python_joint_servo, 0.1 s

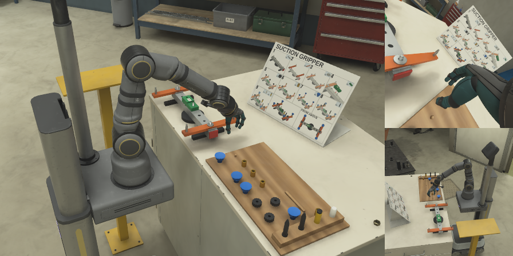R joints 14 3 8 125 41 23 -59, 468 17 1004, 0 1 -100, 94 33 0, 40, tips 13 13 105, 20 66 106, 5 66 105. Torso joints 576. Base. Camera -215 -1050 1885, 35 74 -57, 90 -43 1
arm.servo_j([0.248, 0.058, 0.148, 2.177, 0.716, 0.402, -1.035])
arm.gripper.move(0.040)
arm.move_thumb(0.013, 0.013, 0.105)
arm.move_index(0.020, 0.066, 0.106)
arm.move_middle(0.005, 0.066, 0.105)
torso.move(0.576)
base.move(0.000, 0.000, 0.000)

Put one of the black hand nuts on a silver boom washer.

arm.servo_j([0.389, 0.086, 0.063, 2.141, 0.829, 0.577, -1.379])
arm.move_thumb(0.012, 0.013, 0.105)
arm.move_index(0.020, 0.066, 0.105)
arm.move_middle(0.005, 0.065, 0.105)
